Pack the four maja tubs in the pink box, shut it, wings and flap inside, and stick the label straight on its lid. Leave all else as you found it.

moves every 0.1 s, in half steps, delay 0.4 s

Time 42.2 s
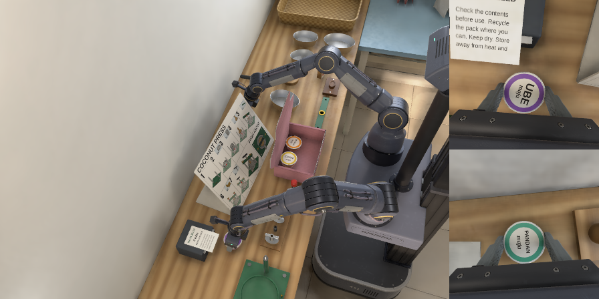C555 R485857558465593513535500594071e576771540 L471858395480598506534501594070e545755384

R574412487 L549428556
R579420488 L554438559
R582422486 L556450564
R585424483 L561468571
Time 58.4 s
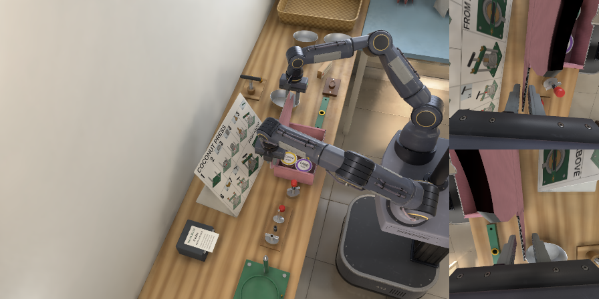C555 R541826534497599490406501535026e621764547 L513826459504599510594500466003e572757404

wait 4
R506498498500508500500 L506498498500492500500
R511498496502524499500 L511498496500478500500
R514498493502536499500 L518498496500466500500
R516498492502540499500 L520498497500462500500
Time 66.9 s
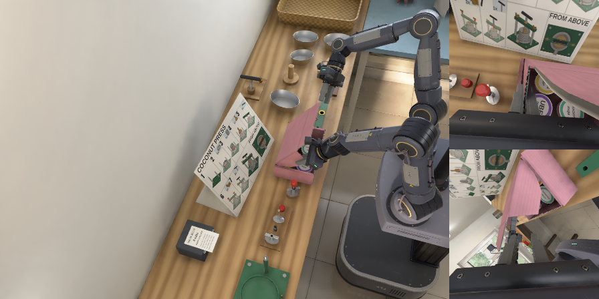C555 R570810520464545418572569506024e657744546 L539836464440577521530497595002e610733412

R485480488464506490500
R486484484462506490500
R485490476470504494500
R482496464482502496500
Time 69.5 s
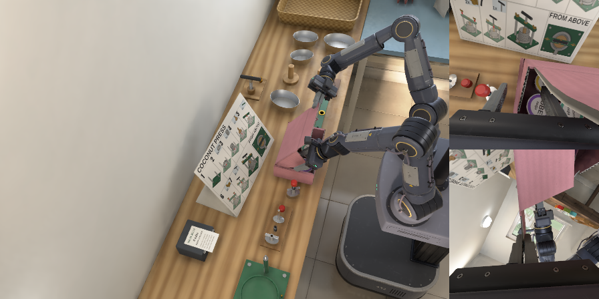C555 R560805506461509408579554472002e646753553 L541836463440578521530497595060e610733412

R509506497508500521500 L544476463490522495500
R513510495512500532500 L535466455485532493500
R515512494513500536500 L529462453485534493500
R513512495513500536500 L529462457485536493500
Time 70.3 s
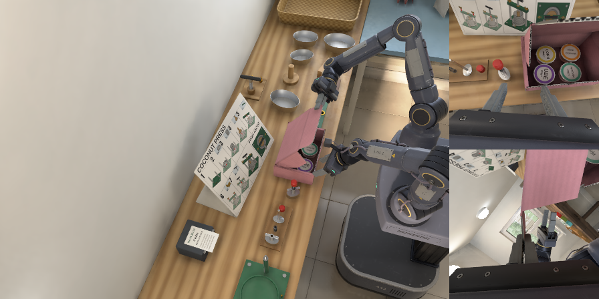C555 R563807505458507409559577478002e648754554 L559827449452584527557507582060e623733381

R508516497514500538500 L501458519483536494500
R508516497514500538500 L498458522483534495500
R506516498514500538500 L496458525485534493500
R505516496514500538500 L496462525485536493500
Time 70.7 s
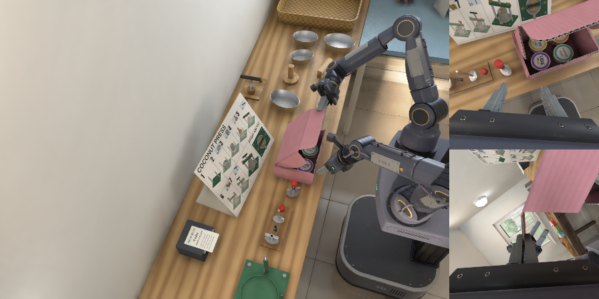C555 R565810504457504410540590485002e649755557 L561819448463589528574511566060e626735375

R503516497515500535500 L497468527485536493500
R503516497515500535500 L495474532485536493500
R503516497513500536500 L494486541485534495500
R502516499514500538500 L492498548485534495500
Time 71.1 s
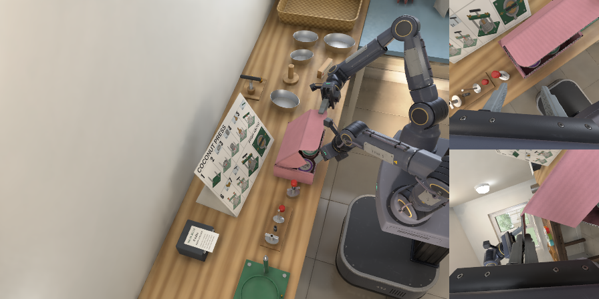C555 R566814504456501410511599495002e648759560 L560810454476594524591513540060e623733381

R502514499516500537500 L490510555485534493500
R500514500515500535500 L489516557485534493500
R499514498515500535500 L488518560485534493500
R499512498511500530500 L488518560485534495500
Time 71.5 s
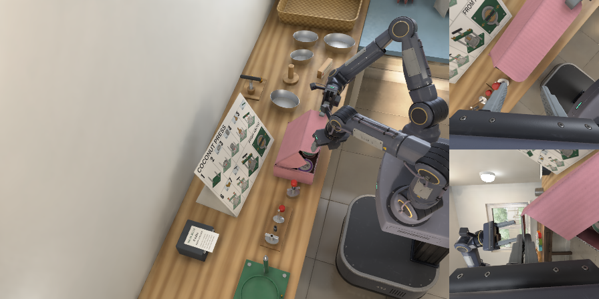C555 R566817504456498410485599505002e648763563 L558808464486597518598512514060e617732393

L487518558485534495500e463520584
L489518557485534495500
L490520553485534495500
L491528540490526495500
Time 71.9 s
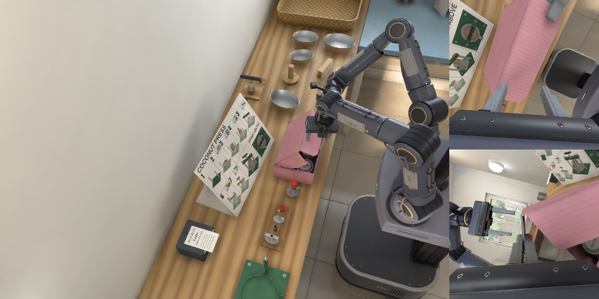C555 R566820504457495410464592513002e647767566 L555812477495599509599506487060e608734410

L497536520495512498500
L499530503
L501516497
hold
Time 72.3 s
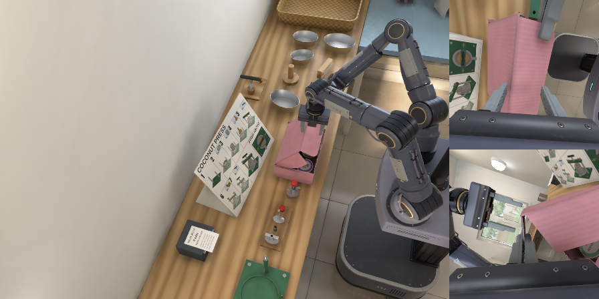C555 R566820504457495410464592513002e647768566 L553816487500600500594500467060e600740426

hold
hold
R499498498503500501512
hold
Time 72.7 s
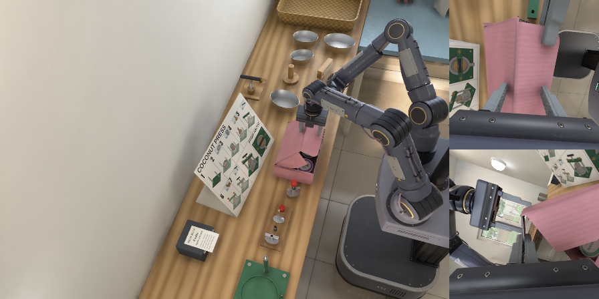C555 R566820504457495410464592513002e647768566 L553820487499600500594501466060e599740427

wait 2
R501498497
hold
R508500510 L499500498
R514500533 L496500500
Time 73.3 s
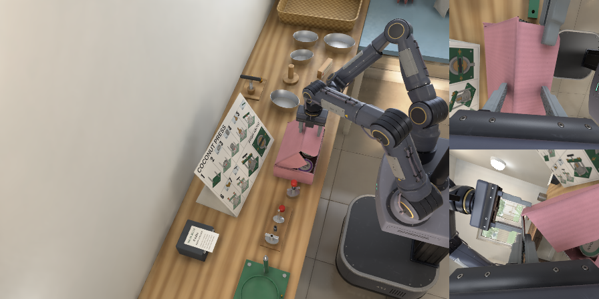C555 R566820504457496410464592513014e646768566 L553820487500600500594500466061e599740427

R518502549
R518504549502500499500
R492506541509500497500
R449514529523500492500
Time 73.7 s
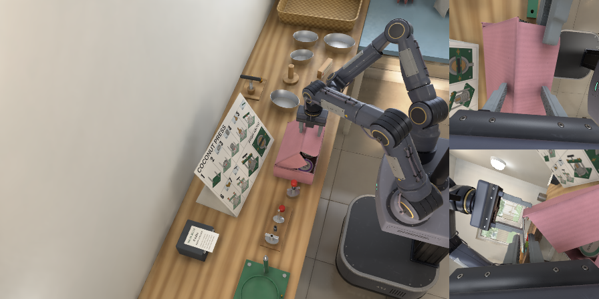C555 R567820506457496410464592514014e648767566 L553820487500600499594500466061e599741428

R418520522534498488500
R409520519535498485500
R407522519537500484500
R411524518538500486500
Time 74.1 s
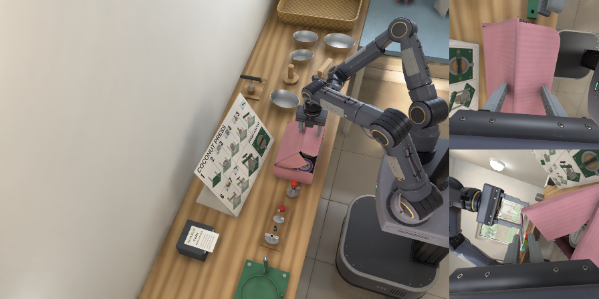C555 R566822516457502410465592518014e647767566 L553820488500600499594500466061e599741428

R417532507536500487500
R424544492536500487500
R432554478538500486500 L499500498
R439560467538500486500
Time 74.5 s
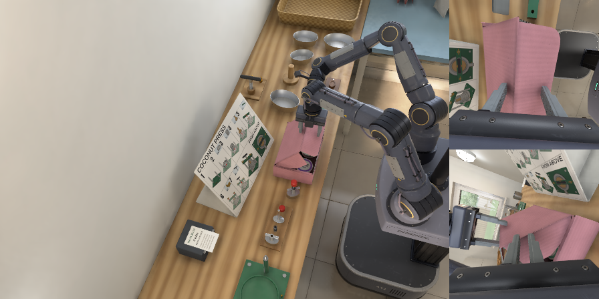C555 R547827521460530413475587542014e634767560 L553820488500600499594500466061e599741428

R447564454530500489500
R459566441517502494500
R477558438508502497500
R496544444
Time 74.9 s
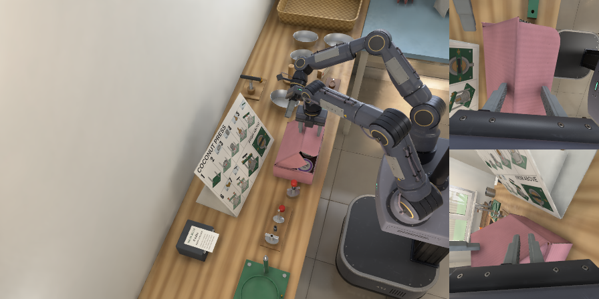C555 R531837519465555424482575563014e619769550 L553820488500600499594500466061e599741428

R505524462 L499506498502500506500
L497514499506500515500
R502500495 L497524499507500519500
L499532498507500519500
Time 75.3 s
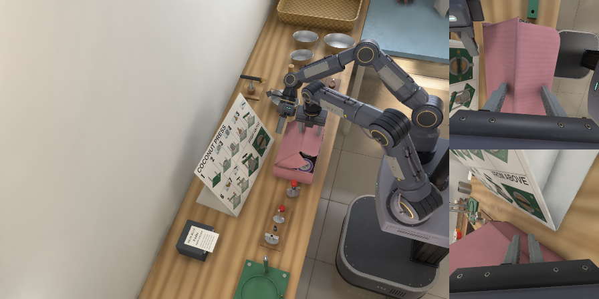C555 R523851506468565431486568572014e611773544 L553820488500600499594499466061e599741428

L499534498506500517500
L499536498506500515500
L499536498506500515500
L503534497506500517500
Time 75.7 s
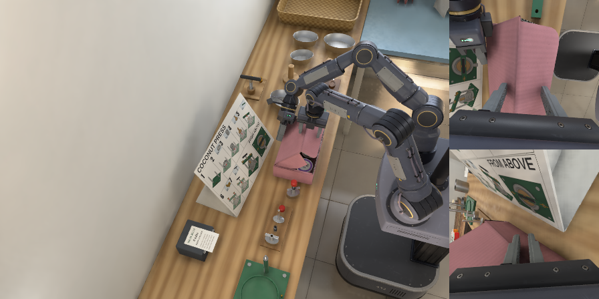C555 R524852504467565431486568572014e610773544 L553824488491600503594509466061e602739426

L505532496507500519500
L507530495507500519500
L507530495507500519500
L509530495508500521500
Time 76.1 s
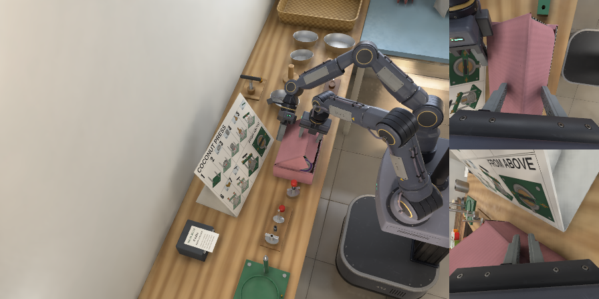C555 R524852504467565431486568572014e610773544 L553831488481598507592520466061e604738426

L510528492507500519500
L510524492505500513500
L508518493503498508500
hold
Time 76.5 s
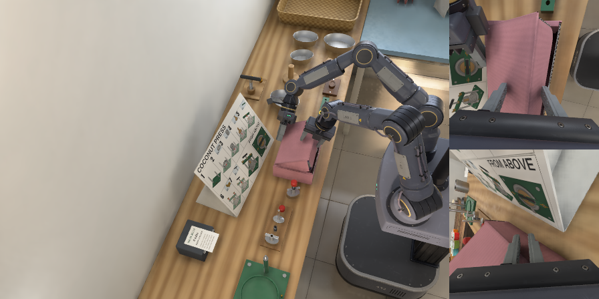C555 R524852504467565431486568572014e610773544 L554837487468594512588534468061e609736427

L505502496498500501500
L503500497
hold
L501500497500500500518
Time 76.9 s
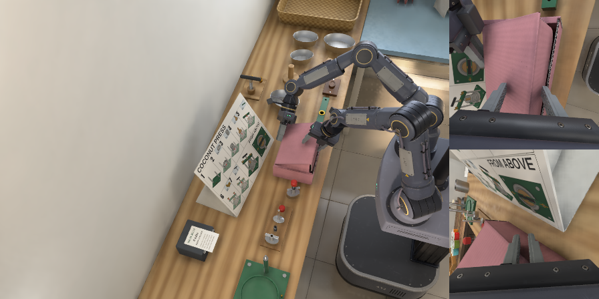C555 R524852504467565431486568572014e610773544 L556842487459590515585544470062e614736430

L511504494499500498500
L522508490
L522506490
hold
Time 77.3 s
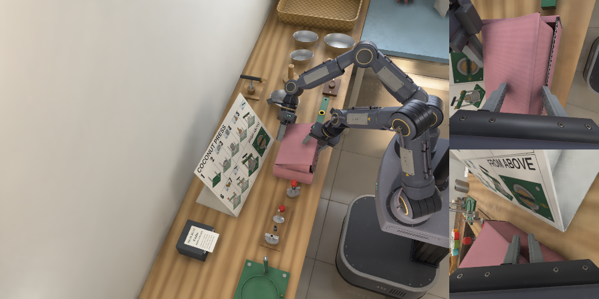C555 R524852504467565431486568572014e610773544 L556842486459590515584544469062e614736430

R502488510 L507508495
R500470530 L509520495
R507450547 L509530495
R517432558 L507532495
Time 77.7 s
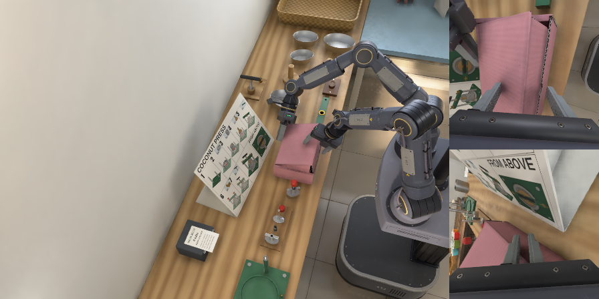C555 R524852504467565431486568572014e610773544 L559843485459590515585543469081e616736430

R519442544 L505530496
R509472520 L503526497
L503518497
L501508497
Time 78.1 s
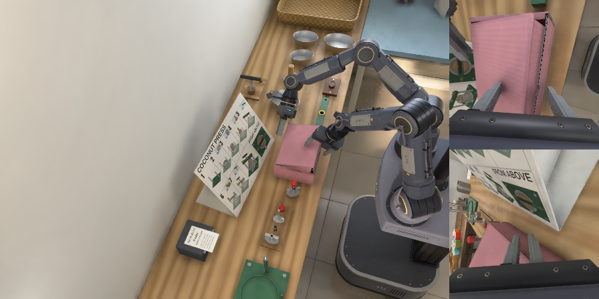C555 R525845511467565431486568572014e615769546 L560847485459590515585543469080e616737434

hold
hold
R503498497503498501500 L500494496499500498460
R516492498508488505500 L492462484500500500460
